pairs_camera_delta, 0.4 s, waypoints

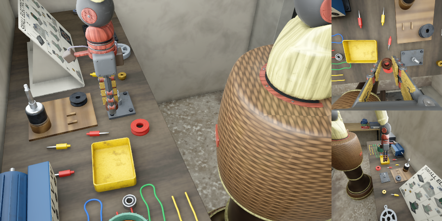R -154 -23 865, 0 73 68, -25 -66 71, 33. Camera 699, -1 -74 -67

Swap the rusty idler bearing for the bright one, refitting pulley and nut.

position x=+7 y=+81 z=-64 rotation rx=-0.9 ry=-8.2 rz=-7.5 grip=-10
